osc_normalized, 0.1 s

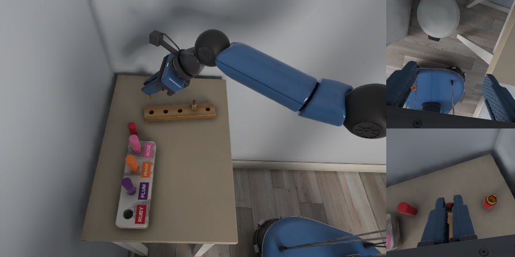R 609 -592 98, 65 -23 -72, -33 -94 0, 12. L 518 -64 130, 7 -8 -99, -10 -99 7, 94. Camera 593 -148 612, -13 -50 -86, -98 18 5

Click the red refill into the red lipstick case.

[0.000, -0.048, 0.012, -0.003, 0.002, -0.017, 1.00, 0.000, 0.000, 0.000, 0.000, 0.000, 0.000, -1.00]
